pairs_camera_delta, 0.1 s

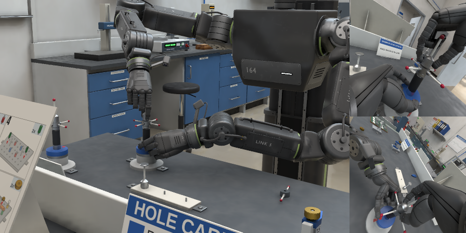R -77 -4 1172, -1 97 23, 11 23 -97, 11, tips 9 23 104, 17 55 106, 5 38 58, -9 34 52, -18 34 47. L -69 74 1190, -64 24 73, 72 -14 68, 23, tips 13 -14 105, 13 -64 105, 5 -37 62, -8 -34 56, -18 -33 50. Base. Camera 416, 1 -97 -24

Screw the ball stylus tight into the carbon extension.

R: position x=-1 y=+1 z=-1 rotation rx=+0.1 ry=+0.0 rz=-0.1 grip=-7 thumb thumb_x=-8 thumb_y=+6 thumb_z=+0 index index_x=+8 index_y=-6 index_z=-1 middle middle_x=+0 middle_y=+0 middle_z=+0 ring ring_x=+0 ring_y=+0 ring_z=+0 little little_x=+1 little_y=+0 little_z=-1 | L: position x=-1 y=+11 z=+2 rotation rx=+0.5 ry=+0.3 rz=-1.7 grip=+6 thumb thumb_x=-2 thumb_y=+0 thumb_z=+0 index index_x=-8 index_y=-10 index_z=-1 middle middle_x=+0 middle_y=+0 middle_z=+1 ring ring_x=+0 ring_y=+1 ring_z=+0 little little_x=+0 little_y=+0 little_z=+0 | base forward=+0 left=+0 turn_left=+0.0
